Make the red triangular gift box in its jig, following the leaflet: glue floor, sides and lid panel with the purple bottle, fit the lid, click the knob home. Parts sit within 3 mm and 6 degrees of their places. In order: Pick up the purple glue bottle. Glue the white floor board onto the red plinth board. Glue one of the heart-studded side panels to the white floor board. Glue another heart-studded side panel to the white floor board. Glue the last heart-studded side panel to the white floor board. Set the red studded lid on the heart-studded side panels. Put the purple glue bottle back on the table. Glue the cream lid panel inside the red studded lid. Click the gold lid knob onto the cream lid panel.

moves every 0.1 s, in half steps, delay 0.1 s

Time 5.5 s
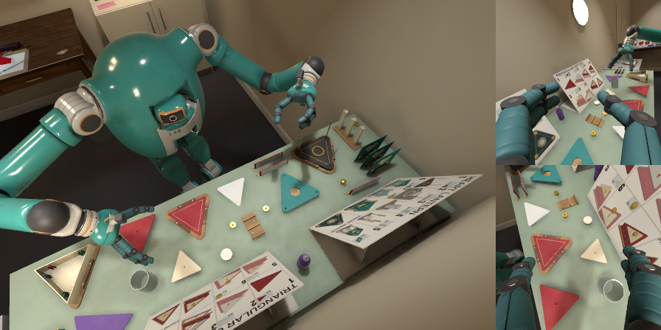C558 R423668302556582509515500401126t500425646i512574647m488574647e322641317 L526638375460508409412525541057t500538646i512464647m488464647e513682471

B515479497
B511485498
B507490498
hold
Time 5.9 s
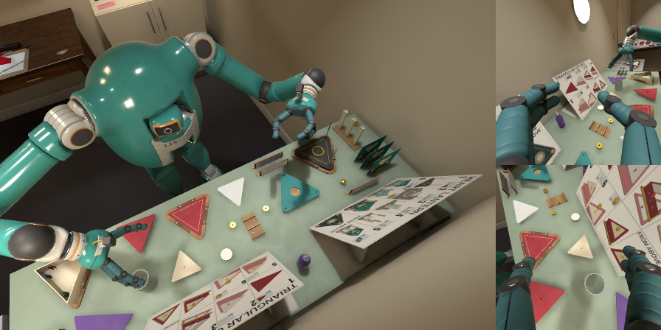C558 R421668290557582509514501401126t500425646i512574647m488574647e320641306 L524638362459508409413525542057t500538646i512464647m488464647e512682458

hold
hold
hold
hold
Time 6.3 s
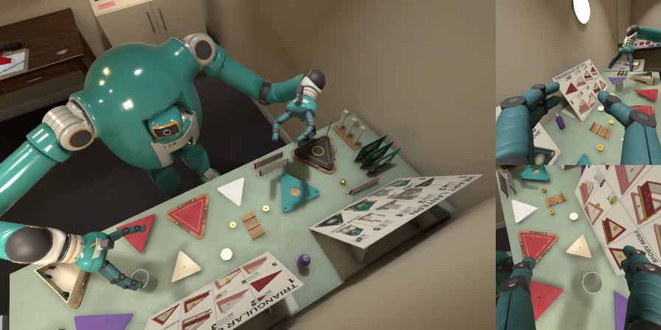C558 R420667290557582508514500401126t500425646i512574647m488574647e319641305 L524638361459508409413525542057t500538646i512464647m488464647e512682457

hold
hold
hold
L505518484502494502500
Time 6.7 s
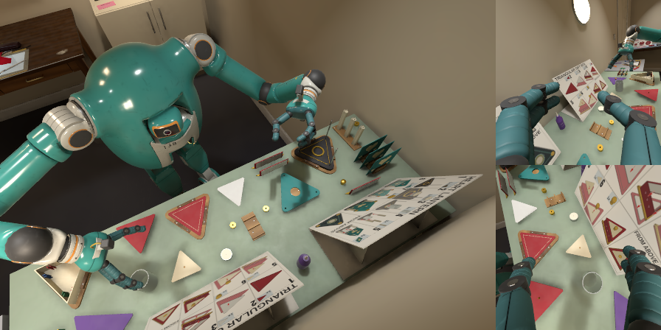C558 R420667289556582508514500401126t500425646i512574647m488574647e319641305 L524638361459508409413525542057t500538646i512464647m488464647e512682457

L508540467504488504500
L511558453503482508500
L514566445503476508500
L514572439505474508500
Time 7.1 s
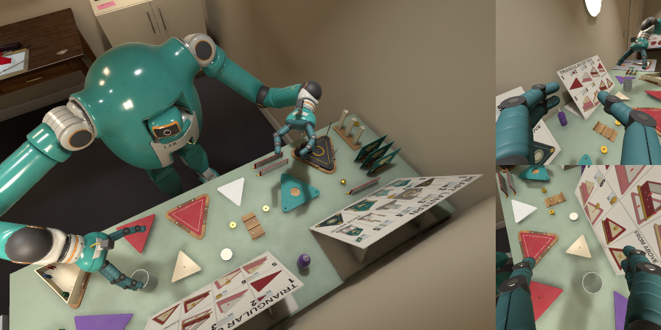C558 R420667289556582508514500401126t500425646i512574647m488574647e319641305 L526647353468508406408521533057t500538646i512464647m488464647e509685456

L514576437505474508500
L515578435505474510500e462530471
L515578435507474511500e460528467
L514576437507472511500e462526465
